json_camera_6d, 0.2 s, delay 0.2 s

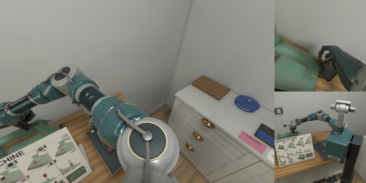R -584 182 616, 0 71 70, -53 -60 60, 11, tips 8 29 107, 27 64 109, 7 45 69, -10 42 62, -21 40 56. Base. Head -80 43. Camera 752, 0 -73 -68
{"arm": {"position": [-0.584, 0.182, 0.616], "rotation": [-0.851, 0.367, -0.376, -0.526, -0.600, 0.602], "gripper": 0.011, "thumb": [0.008, 0.029, 0.107], "index": [0.027, 0.064, 0.109], "middle": [0.007, 0.045, 0.069], "ring": [-0.010, 0.042, 0.062], "little": [-0.021, 0.040, 0.056]}, "base": [0.000, 0.000, 0.000], "head": [-1.398, 0.745]}

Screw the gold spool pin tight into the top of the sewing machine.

{"arm": {"position": [-0.584, 0.182, 0.616], "rotation": [-0.851, 0.367, -0.376, -0.526, -0.600, 0.603], "gripper": 0.000, "thumb": [0.012, 0.041, 0.105], "index": [0.024, 0.051, 0.105], "middle": [0.007, 0.045, 0.069], "ring": [-0.010, 0.042, 0.062], "little": [-0.021, 0.040, 0.056]}, "base": [0.000, 0.000, 0.000], "head": [-1.398, 0.745]}
